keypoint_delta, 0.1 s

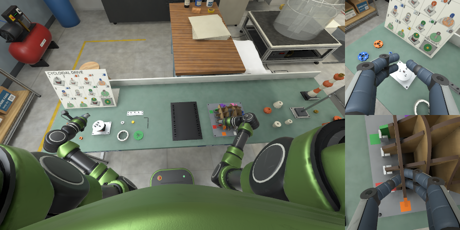R 377 856 399, 8 90 44, 100 -9 1, 0, tips 0 -8 144, 12 9 146, -12 9 146. L -531 665 330, -47 64 60, 78 0 62, 13, tips 0 15 145, 12 -14 146, -12 -14 146. Base. Camera 921, 0 88 47, 100 0 0

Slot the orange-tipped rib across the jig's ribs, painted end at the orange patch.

R500500500t500502499i500498499m500498499 L500500500504500503497500498t500500500i500500500m500500500 B500500500
